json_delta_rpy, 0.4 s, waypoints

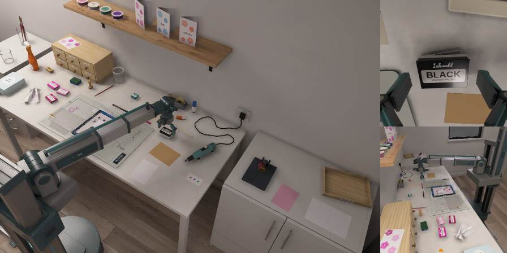R 766 -249 798, 0 0 -100, 0 -100 0, 96. Base. Camera -398 -1046 2303, 61 33 -72, 53 -85 6

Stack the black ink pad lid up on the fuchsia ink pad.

{"arm": {"position": {"x": 0.0, "y": 0.0, "z": -14.1}, "rotation": {"roll": 0.0, "pitch": -0.1, "yaw": 0.0}}}
